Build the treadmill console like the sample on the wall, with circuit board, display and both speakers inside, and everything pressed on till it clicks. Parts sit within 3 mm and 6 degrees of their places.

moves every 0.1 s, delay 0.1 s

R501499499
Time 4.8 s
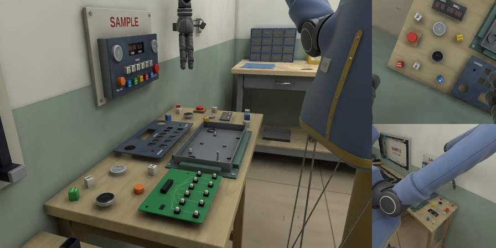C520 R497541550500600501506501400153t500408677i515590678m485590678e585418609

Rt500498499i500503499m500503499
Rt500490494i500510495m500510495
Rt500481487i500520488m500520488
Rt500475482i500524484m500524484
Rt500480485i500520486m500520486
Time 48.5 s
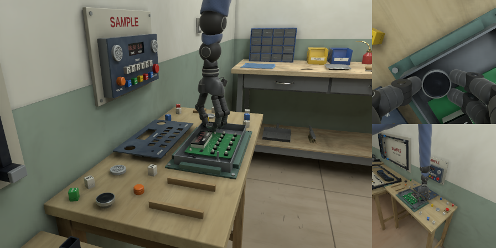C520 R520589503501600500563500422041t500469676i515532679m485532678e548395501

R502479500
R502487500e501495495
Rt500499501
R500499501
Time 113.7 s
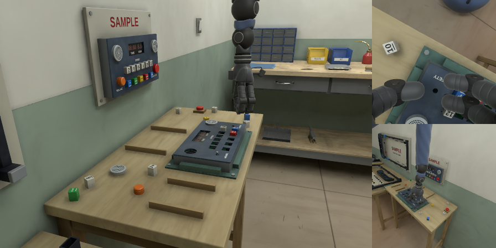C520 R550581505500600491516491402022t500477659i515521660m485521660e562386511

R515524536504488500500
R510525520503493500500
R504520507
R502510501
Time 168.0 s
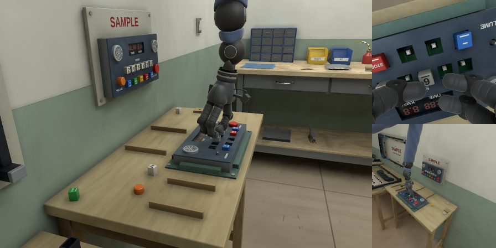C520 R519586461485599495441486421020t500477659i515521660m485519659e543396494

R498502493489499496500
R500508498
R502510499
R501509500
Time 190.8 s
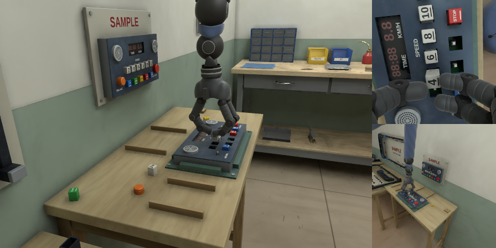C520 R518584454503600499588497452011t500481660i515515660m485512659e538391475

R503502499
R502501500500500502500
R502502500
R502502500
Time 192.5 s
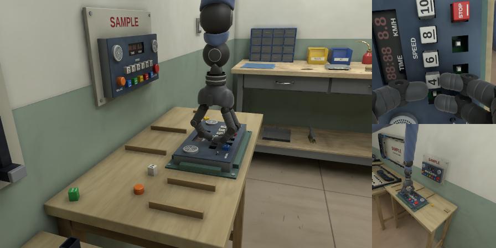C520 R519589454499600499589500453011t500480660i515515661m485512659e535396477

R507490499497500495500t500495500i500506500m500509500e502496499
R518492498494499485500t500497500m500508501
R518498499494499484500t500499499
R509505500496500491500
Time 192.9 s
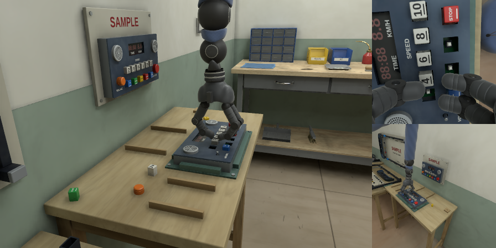C520 R523586453512599493588486454021t500476660i515521661m485519660e536394478

R503508500
R502509500m500501500
R503510500
R503512500
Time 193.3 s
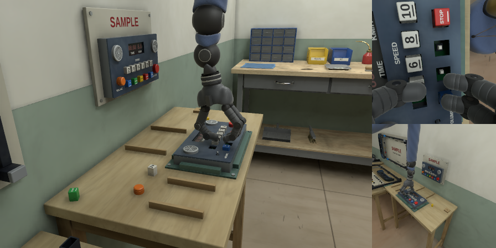C520 R524589453516598491587482455019t500479655i515521661m485521660e535397480

R504513499t500496505
Rt500495507
R505511499t500494509
Rt500493510
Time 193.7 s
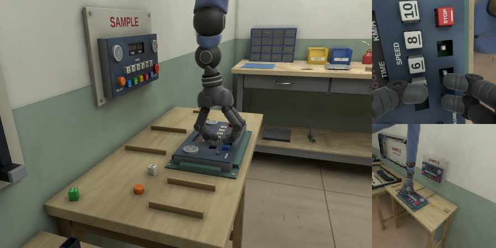C520 R524590454514599492587484454018t500481653i515521661m485521660e535398480

Rt500491511
R506506499t500490512
R506497499t500489512
R504481499499500497500t500489511e507487497
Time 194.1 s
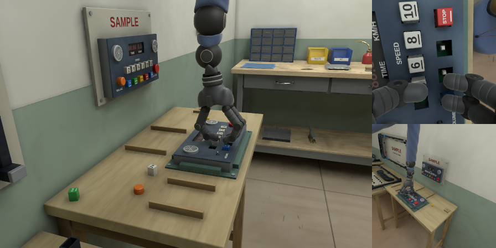C520 R524588453515599492587483454020t500479659i515521661m485521660e536397479

R502462499499501498500t500490508e516470491
R491456494501510499500t500499499
R474466486505526500500t500505494
R459481479507538500500t500507493
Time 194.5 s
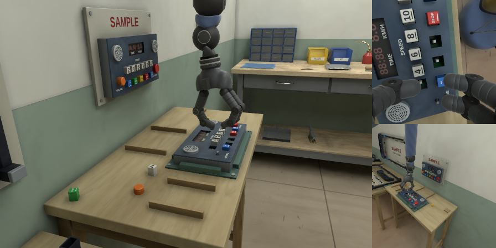C520 R519573450514599492577484438027t500472663i515521661m485521660e543384477

R452493477507542500500e491516506
R450499477506543501500e487522505
R451499476506544502500e486525508
R453498476505544503500e485528507
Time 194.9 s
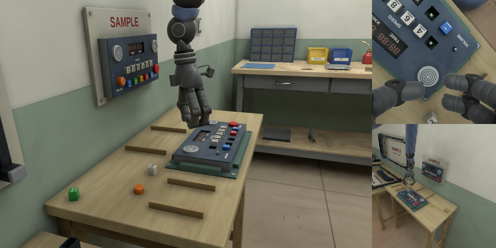C520 R496572440508600494522492403022t500477659i515521661m485521660e539391480

R453498475504545503500e483531505
R455503476504543503500
R456511477503541504500
R467526484502531504500e478548501
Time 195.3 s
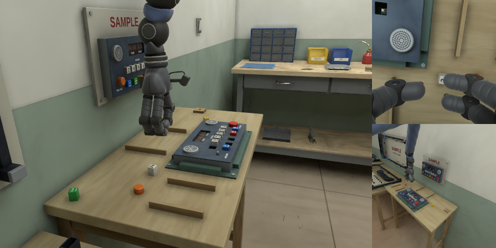C520 R475574429500600497457497410022t500477659i515521661m485521660e532406482

R485542493500515502500e479548499
R498543499
R502532501
R503517501
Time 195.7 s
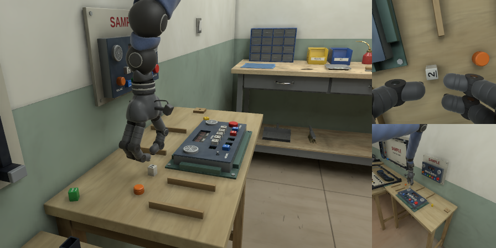C520 R470590427499600497445497416022t500477659i515521661m485521660e526419481

R503506501
hold
R502498500500500501500
hold
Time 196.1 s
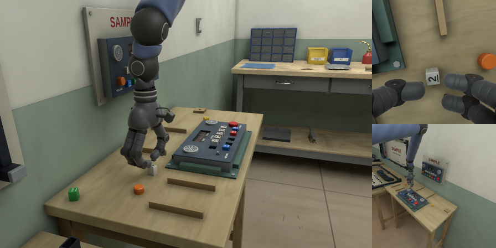C520 R471593427498600497446496416022t500477659i515521661m485521660e525424482

hold
R502502501
R502505501
R502505501
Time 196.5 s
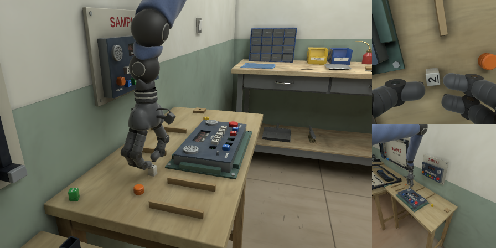C520 R471595427498600497446496416022t500477659i515521661m485521660e524425482

R502504501
R502502501
hold
hold
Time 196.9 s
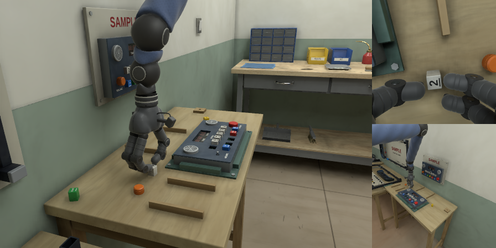C520 R471597427498600497446496416022t500477659i515521661m485521660e524426482

hold
hold
hold
R501497500
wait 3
Rt500504500i500494500m500495500
hold
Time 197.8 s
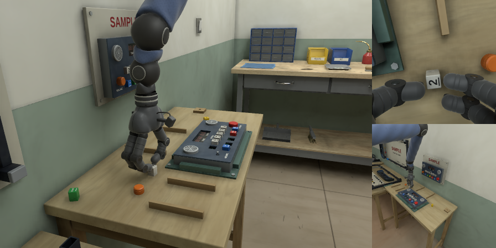C520 R471596427498600497446496416022t500477659i515521661m485521660e524426482

Rt500504500m500495500
Rt500504500i500496499m500495500
Rm500497500
Rt500500499i500498499m500500499
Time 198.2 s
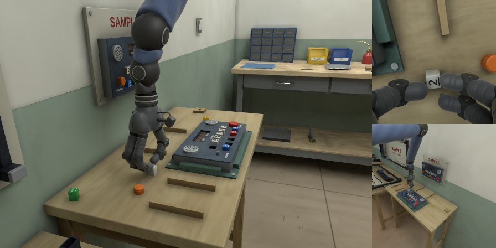C520 R471596427498600497446496416012t500481659i515516661m485515660e524426482

Rt500501498i500496498m500500499
hold
Rt500503498i500495498m500498499
Rm500498500
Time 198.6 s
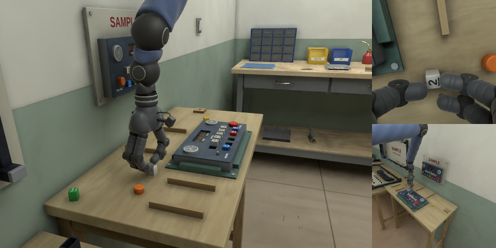C520 R471596427498600497446496416012t500481659i515516661m485515659e524426482

hold
hold
R503489501e500495495
R505478502500497500500e504484496
R513466505501488500500e509471497
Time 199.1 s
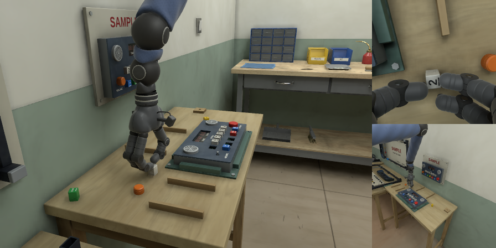C520 R471593428498600497446496416011t500481659i515516661m485513659e525421482

R523460509501478500500e514459495
R534467513500467499500e514458491
R541482517500459499500e512466488
R542492519500456499500e509474486
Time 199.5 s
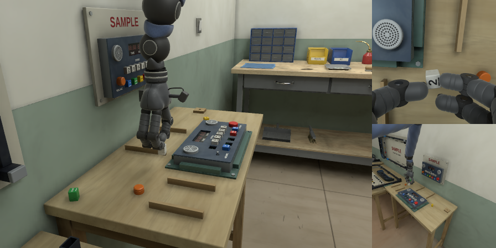C520 R482579432499600497483497401011t500481659i515516661m485513659e533401478

R542498520500456499500e506480485
R542499519500455499500e504483485
R543500518500456499500e503486485
R541501518499458499500e502491486
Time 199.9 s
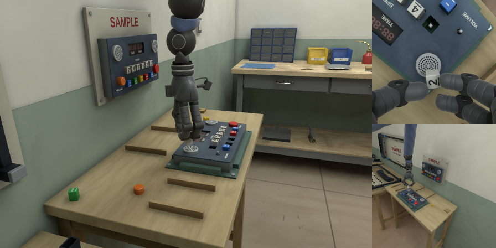C520 R501579440502600499550498413011t500481659i515516661m485513659e536391471

R538504517499462498500e499496489
R528507512499473498500e495505494
R517510507499483499500e493510497
R508507503500492500500
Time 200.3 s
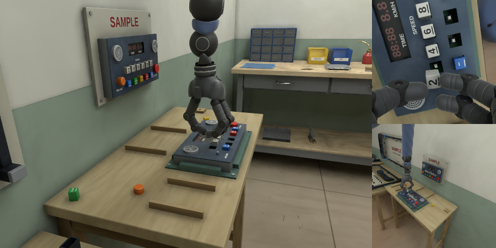C520 R515582446505600499585496448011t500481659i515516661m485513659e536390468

R503501501500498500500
hold
hold
R503500498500499499500
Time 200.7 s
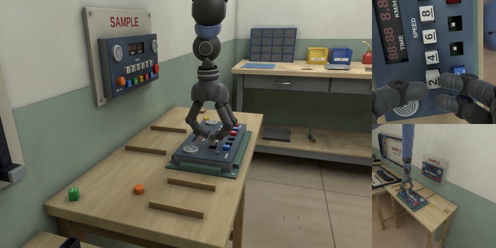C520 R515583447505600499587495452011t500481659i515516661m485513659e536391467

R503502497499498499500
R502503498
R501502500
R501501500
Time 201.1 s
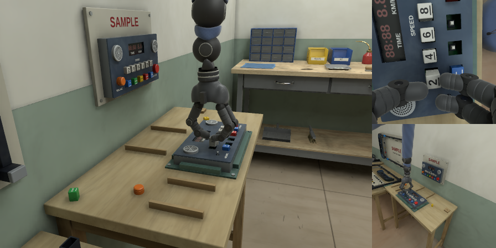C520 R516585446506600499588494453011t500481659i515516661m485513659e535392468

R502501500
R502503500
R501505501
R501506501
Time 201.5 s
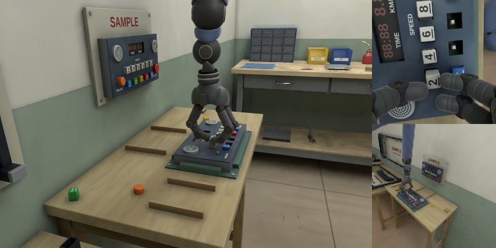C520 R516587446506600499588494453011t500481659i515516661m485513659e534394468

R501505501
R501502500
R501500500500500500500
hold
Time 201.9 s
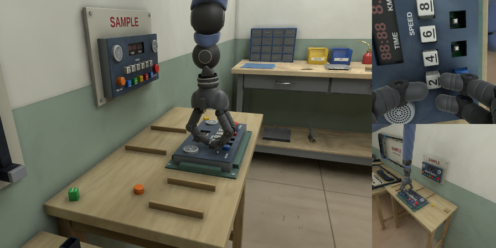C520 R516589446506600499588494453011t500481659i515516661m485513659e533396469

R502498500
Rt500502499i500496498
R501499500t500501500i500499499
R501499500t500499500i500501500m500501500
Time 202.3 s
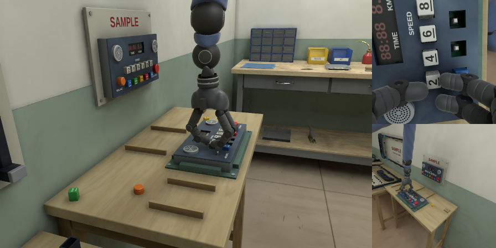C520 R516589446506600499588494453011t500481659i515516661m485513659e533396469

R502495500t500498500i500503500m500503500
R504491500499500499500t500496500i500504500m500504500
R513491499496500494500i500506500m500507501
R520494498493500490500e501504512
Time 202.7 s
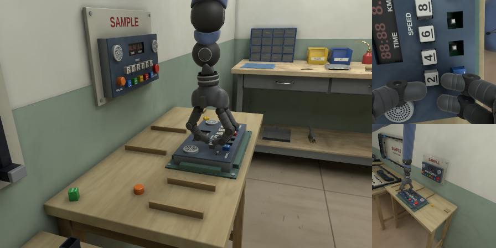C520 R518587446510599496588489453018t500478659i515519661m485517659e534394470

R515501498494500493500i500502500
R506507500498500497500m500502500
R502509500i500500499
R501508500m500501500
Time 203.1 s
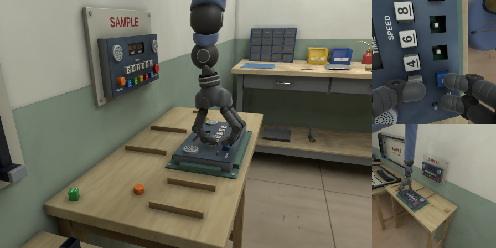C520 R522589445517598491587481454020t500479656i515522661m485521660e533397473

R502511500
R503513500t500497504
R504512499t500496506
R504511499t500494508
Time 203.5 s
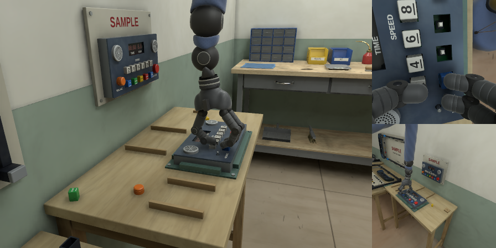C520 R521590445514599492587484454018t500481653i515522660m485521660e532398473

Rt500493509
Rt500491510
R505509499t500485511i500505500m500505500
R505501499t500481511i500506500m500506500
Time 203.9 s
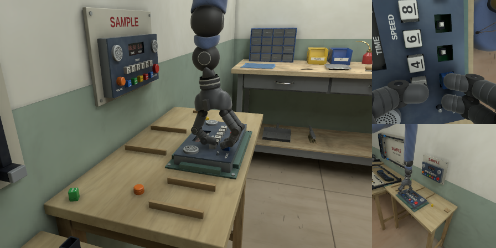C520 R521590445514599493587484454019t500481654i515522660m485522660e533398473

R503491499t500479511e502497500
R497475497t500480509m500503500e509482495
R490463492499500499500t500485506e514473492
R477469481501500501500t500502498e506483489
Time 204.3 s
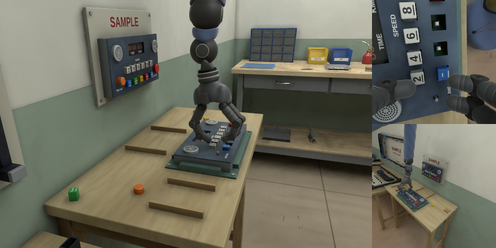C520 R519580443516598492587482454045t500460665i515527660m485527660e537389470

R463484471502500503500t500510495e494501485
R455495466502500504500t500511494e487512481
R453499465502501504500e485516479
R454499465502501504500e485516477
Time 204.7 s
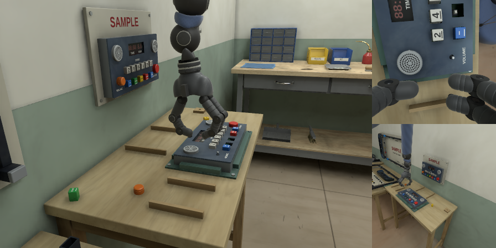C520 R500577429511599495587488453035t500470659i515527660m485527660e534391462

R454498465502501505500e485517475
R455498466502501505500e485517473
R456499466502500505500e485519470
R457503467502500505500e485522468
